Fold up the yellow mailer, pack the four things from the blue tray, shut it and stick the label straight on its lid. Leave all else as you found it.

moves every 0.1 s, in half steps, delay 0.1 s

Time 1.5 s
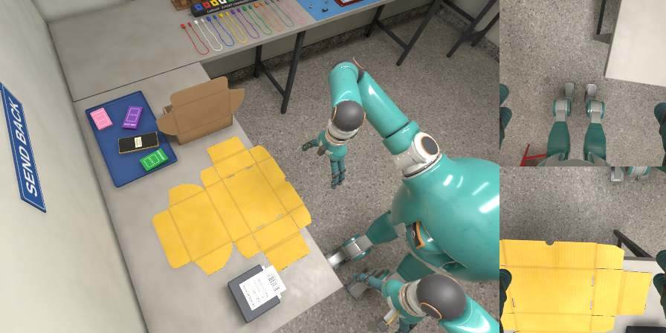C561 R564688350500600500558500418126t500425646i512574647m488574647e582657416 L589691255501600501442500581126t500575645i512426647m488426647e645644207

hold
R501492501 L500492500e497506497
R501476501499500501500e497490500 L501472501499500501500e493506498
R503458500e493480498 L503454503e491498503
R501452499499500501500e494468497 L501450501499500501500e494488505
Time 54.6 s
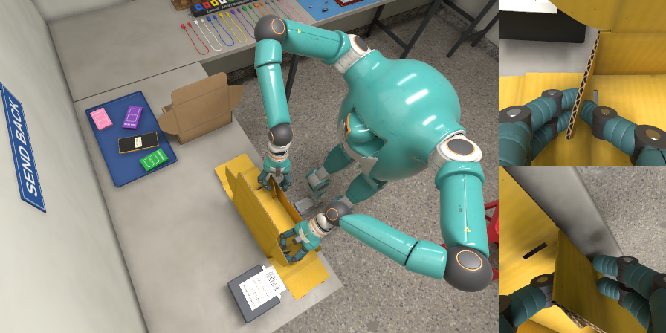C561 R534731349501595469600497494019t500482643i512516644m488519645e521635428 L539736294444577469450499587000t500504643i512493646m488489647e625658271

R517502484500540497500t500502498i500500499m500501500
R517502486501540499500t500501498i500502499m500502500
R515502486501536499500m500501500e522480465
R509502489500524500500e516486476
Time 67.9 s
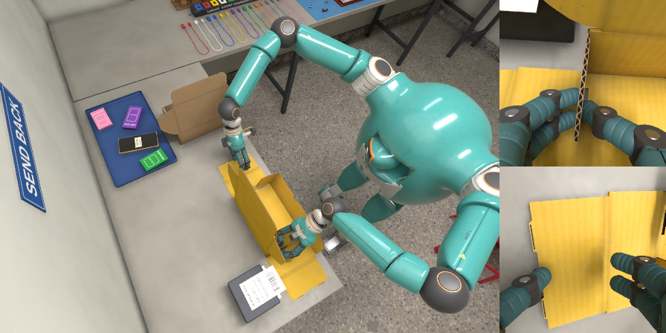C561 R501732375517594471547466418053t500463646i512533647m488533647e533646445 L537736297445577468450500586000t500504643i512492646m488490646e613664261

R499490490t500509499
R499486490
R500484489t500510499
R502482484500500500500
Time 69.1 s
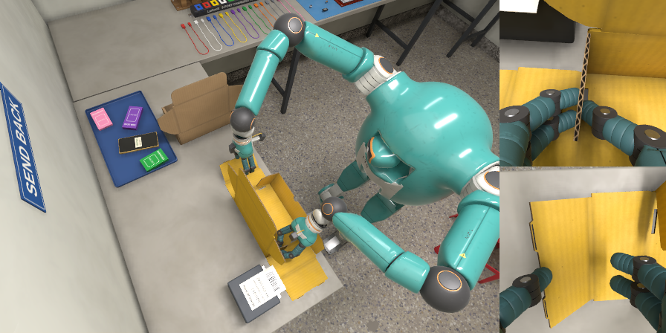C561 R505724369501600500549500413053t500463646i512533647m488533647e534634429 L537736297445577468449500586000t500504643i512492646m488490646e613664261

R509504472519500512500t500515498
R509504472517500509500e501496458
R506506475514498509500t500515497e495510463
R505510482t500515497
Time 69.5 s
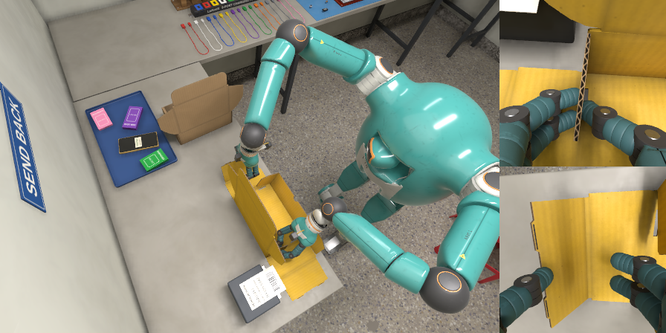C561 R507723366491598515548517414051t500465646i512533647m488533647e534633419 L537736297445577468450500586000t500504643i512492646m488490646e613664261

R500510489
R497510491497500497500
hold
hold
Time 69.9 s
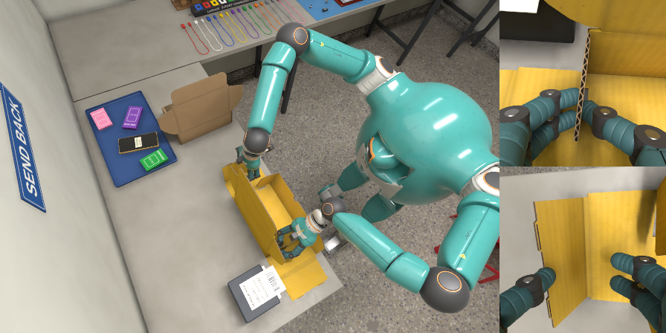C561 R507723365491598517548519414049t500467645i512533647m488533647e534633418 L537736297445577468450500586000t500504643i512492646m488490646e613664261

R491498505483498491500
R484486521472500485500
R478484532469500482500t500509499
R478490535469500482500t500495501
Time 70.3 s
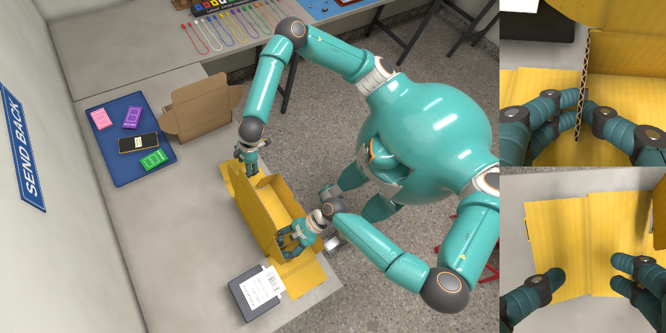C561 R505720369499600502549502413038t500478643i512533647m488533647e534635430 L537736297445577468450499586000t500504643i512492646m488490646e613664261

R479508533469500482500t500489502 L501538499
R479526533472500482500t500489502
R476538533472500482500
R478542529472500485500
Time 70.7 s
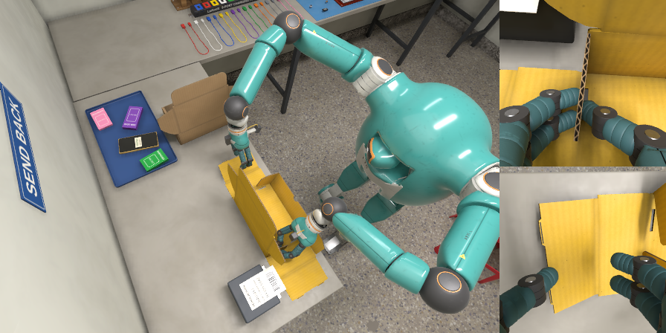C561 R501724375512597480548477415049t500467645i512533647m488533647e534642445 L537736297445577468450499586000t500504643i512492646m488490646e613664261

R484550524472500485500e499540534
R491556511474500486500e496542523
R503538486483500491500e494526503
R517514462
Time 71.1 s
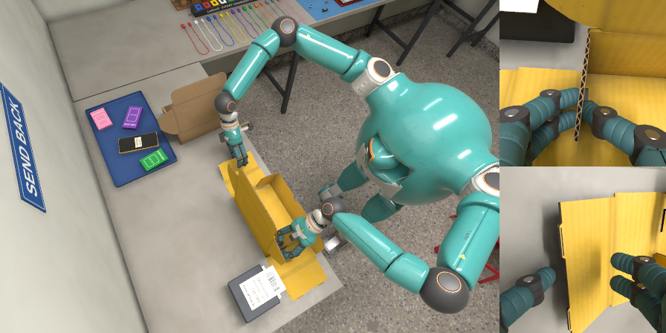C561 R500733377521591463544458421049t500466646i512533647m488533647e533650450 L537736297445577468449500586000t500504643i512492646m488490646e613664261

R524500450
R524498453
R517476462
R509456472
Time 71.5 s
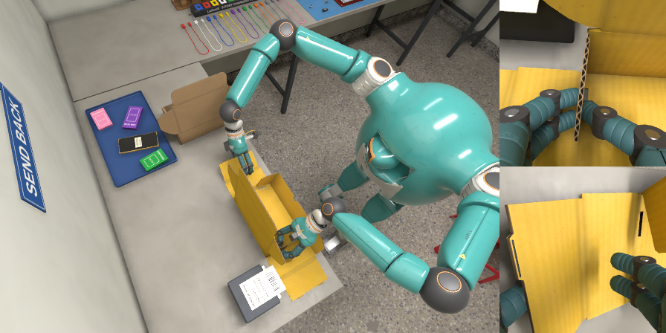C561 R506730368521591463545458421050t500466646i512533647m488533647e532648446 L537736297445577468450499586000t500504643i512491646m488490646e613664261

R509448475e504474493
R511448471e505470490
R514450465e505474485
R517454459503500500500e502476479
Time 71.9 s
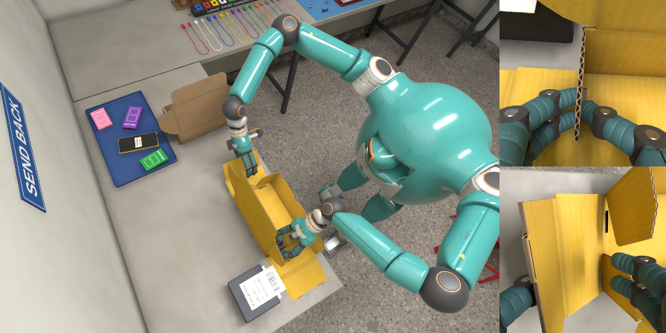C561 R509719363521591463545458421052t500464646i512533647m488533647e533643444 L537736297445577468450499586000t500504643i512491646m488491646e613664261

R521460453504500502500t500503499e501476472
R524468450506500503500e501476466
R526478448505500506500t500503499e500478462 L503538497
R526484446505500506500t500503500e503476462 L503540497
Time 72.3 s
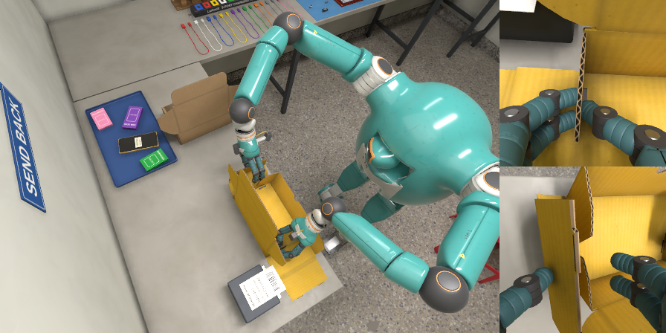C561 R514711353518593467546462419051t500465645i512533647m488533647e533638437 L537736297445577468450499586000t500505643i512491646m488491646e613664262

R529486443504500510500t500503500e504472455
R530496442505500517500e507470452 L503538497
R531510443506502521500e509472448
R527508447506502521500t500503500e513468447 L503540497
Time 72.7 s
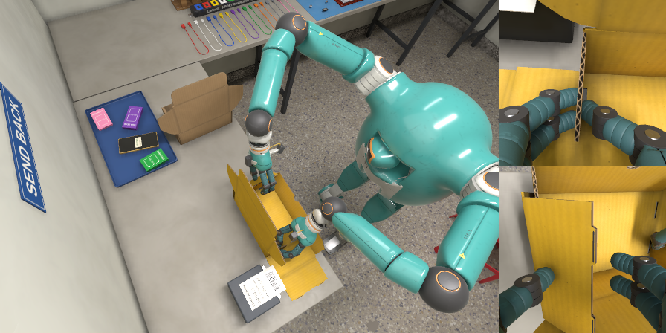C561 R521710341506595471549472418051t500465646i512533647m488533647e535631426 L537736297445577468450499586000t500505643i512491646m488491646e613664262

R515486469504500516500e515468469
R500458494501500510500t500504499 L503538497
R491448511501502507500
R488450511501502504500
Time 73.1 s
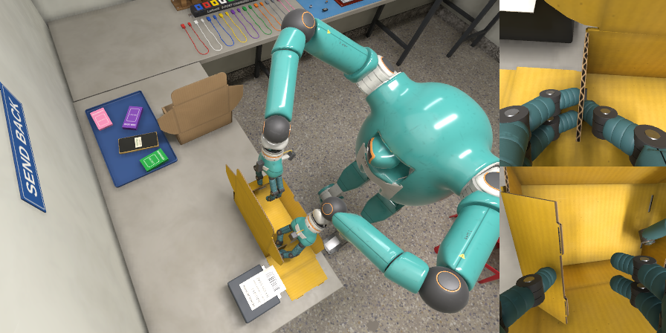C561 R523702339497596473551478417048t500468645i512533647m488533647e538625424 L537736297445577468450500586000t500505643i512491646m488491646e613664262

R491468505501500501500t500499500
Rt500498501
Rt500497501
hold
Rt500499500
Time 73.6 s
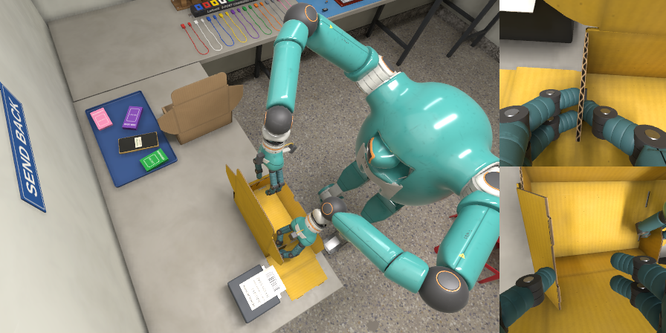C561 R522698340496596473551479417050t500466646i512533647m488533647e539624426 L537736297445577468450499587000t500505643i512491646m488491646e613664262

hold
hold
R496504498
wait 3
R478506540496500498500e500508547
R458512584490498495500e500522593
R449520603486498491500e502536610
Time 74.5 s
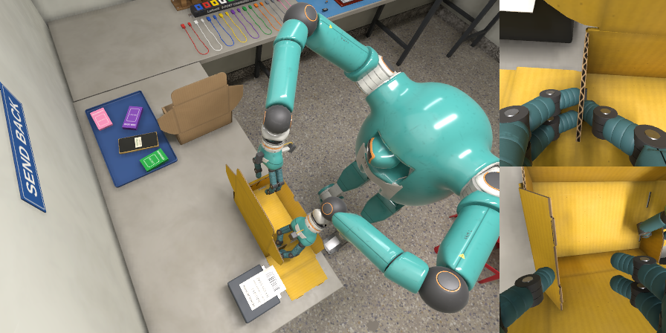C561 R519699346497596471551477417050t500466645i512533647m488533647e539626435 L537736297444577469450499587000t500505643i512492646m488491645e613664262

R453528591486498491500
R479538550487496493500
R507542510487496493500m500501500
R523546484487498493500
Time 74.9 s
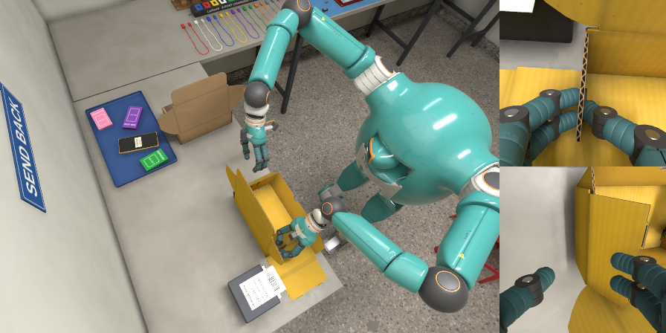C561 R513705361503592461551465422050t500466645i512533647m488533647e539634450 L537736297445577468450500587000t500505643i512492646m488491646e613665262

R528548474489500494500t500498500i500502500m500502500
R525542477489510494500
R519532485486520494500t500497500i500503500m500502500e501504507
R516524491485528495500t500498500i500504500m500502500e508494514
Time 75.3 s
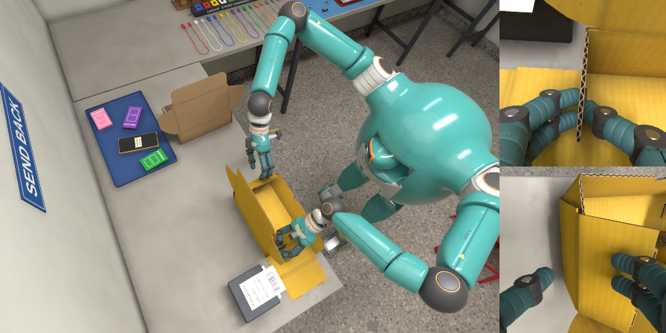C561 R519713356505588453546456423052t500464645i512533646m488534647e538636451 L537736297445577468450499587000t500505643i512492646m488491646e613664262

R519520494485534495500t500498500i500505500m500503500
R519520494486536497500m500502500e507500516
R519518494487534495500t500497500i500509501m500503500e502508514
R517516495492532494500i500509501e500510508
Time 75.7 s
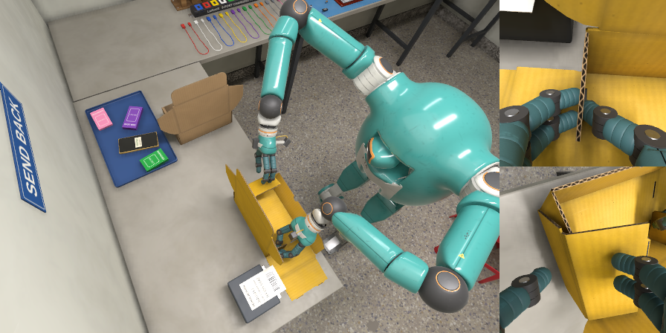C561 R523717355494582443525446420056t500462645i512535646m488537647e539636454 L537736297445577468450499587000t500505643i512492646m488491646e613664262

R516512496496530496500t500496500i500510501m500504500e498510504 L504540496
R514510498502526496500t500496500i500510501m500504500e496508498
R511506498507524496500t500496500i500509501m500504500e495500491
R510504499509524497500t500496500i500509500m500505500e495494483
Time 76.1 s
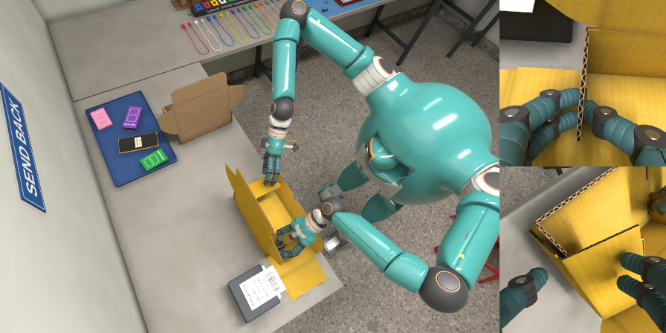C561 R527718356485581443505443418067t500458645i512544647m488540647e539638455 L537736297445577468450499587000t500505643i512492646m488491646e613664262

R510504499510524496500t500495500i500507500m500505500 L504538496
R508502500510524496500t500495500i500507500m500505500
R508504500510524496500t500495500i500506500m500505500
R508502500509524495500t500495500i500505500m500505500
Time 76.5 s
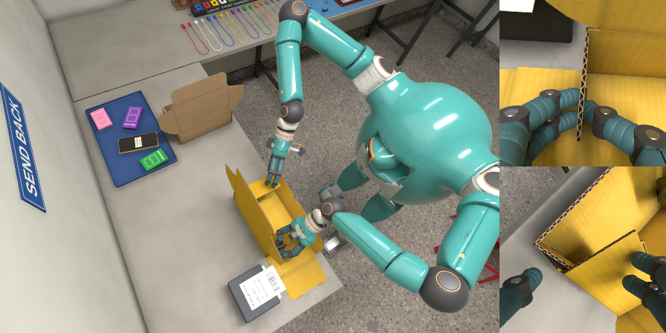C561 R529719357478585451489448415079t500453645i512553647m488546647e538636451 L537736297445577468450499587000t500505643i512492646m488491646e613664262

R508502500507522496500t500495500i500505499m500505500
R510502499507522496500t500495500m500505500
R510502499507524496500t500497500i500502500
R510504496504526496500i500499500
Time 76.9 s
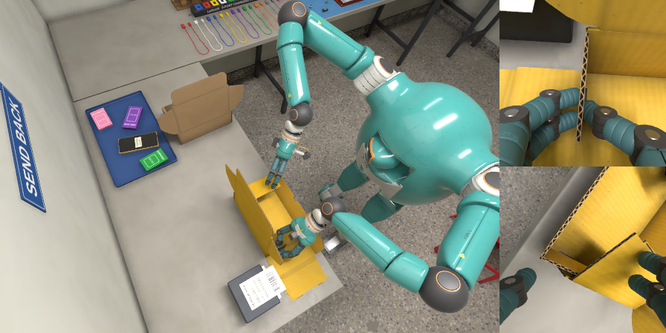C561 R532718357473588460472453416091t500447646i512558646m488551647e537635446 L537736297445577468450499587000t500505643i512492646m488491646e613664262

R509504492502530496500t500501500i500496501m500499500e494488464
R509504486496534496500t500501500i500495501m500499500
R508504482492534497500t500502500i500494501m500497500
R505506482490530498500t500502500i500494501m500498500
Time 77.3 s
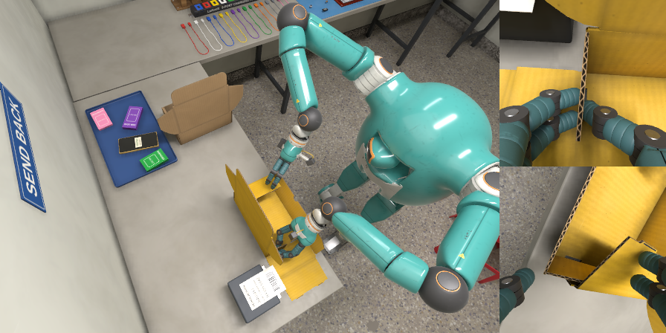C561 R534719356467588466453453426089t500447645i512556646m488552647e536634439 L537736297445577468450499587000t500505643i512492646m488491646e613664262

R501506483492526500500t500501500i500497500
R496504484491518503500t500510500i500491501m500492500
R492506488491510505500t500516500i500488501m500487500
R489506488493504507500t500523498i500482500m500482499
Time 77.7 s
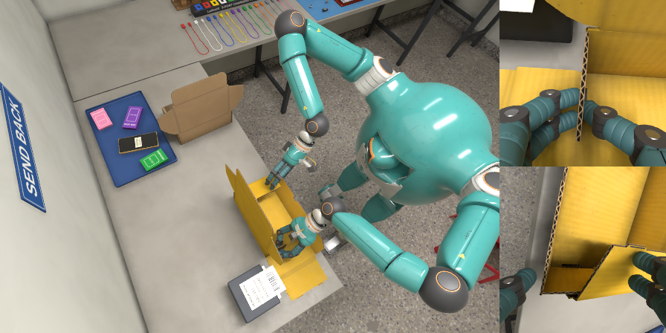C561 R535719353460585465442447438078t500453646i512550647m488547647e534635435 L537736297445577469450499587000t500505643i512492646m488491646e613664262

R488506490491502508500t500523496i500480498m500482498
R488506490491500511500i500483498
R486506491491498511500t500518495i500479496m500484497
R487506493493494510500t500507498i500488498m500493499e497506506
